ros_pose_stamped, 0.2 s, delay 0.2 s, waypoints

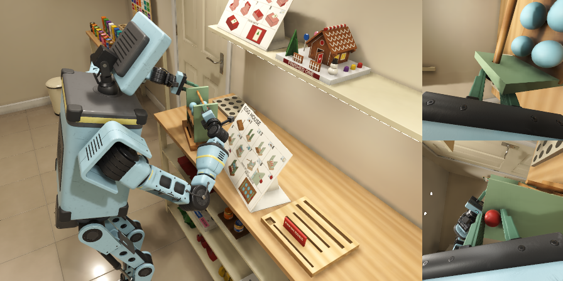R 501 142 227, 16 99 0, 44 -7 -89, 30. L 533 371 231, 89 -18 -42, -41 7 -91, 25. Base. Camera -22 -1081 999, 33 74 -58, 92 -40 1
right_pose: {position: {x: 0.5015, y: 0.1419, z: 0.2274}, orientation: {x: -0.699, y: -0.107, z: -0.218, w: 0.673}}
right_gripper: {position: 0.0304}
left_pose: {position: {x: 0.5333, y: 0.3714, z: 0.2308}, orientation: {x: -0.537, y: 0.649, z: -0.419, w: 0.340}}
left_gripper: {position: 0.0245}
base: {forward: 0.0000, left: 0.0000, turn_left: 0.000}

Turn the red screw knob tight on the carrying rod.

right_pose: {position: {x: 0.5018, y: 0.1414, z: 0.2276}, orientation: {x: -0.699, y: 0.102, z: -0.012, w: 0.707}}
right_gripper: {position: 0.0168}
left_pose: {position: {x: 0.5336, y: 0.3715, z: 0.2311}, orientation: {x: -0.539, y: 0.648, z: -0.420, w: 0.336}}
left_gripper: {position: 0.0000}
base: {forward: -0.0002, left: 0.0003, turn_left: 0.000}
